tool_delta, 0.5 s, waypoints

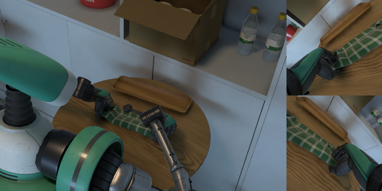R 94 1059 978, 0 100 0, 45 0 89, 35, tips 15 22 124, 21 71 125, 4 72 125, -12 72 122, -28 74 109. L -123 1058 1092, 0 100 0, -45 0 -89, 29, tips 15 -25 124, 21 -69 125, 4 -69 125, -13 -69 122, -28 -72 110. Base. Camera 1862, 2 66 75, 100 -3 0

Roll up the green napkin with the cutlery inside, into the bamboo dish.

R500501509500500500501t500500500i500500500m500501500r500500500l500500500 L501501509t500499500i500500500m500500500r500500500l500500500 B500500500
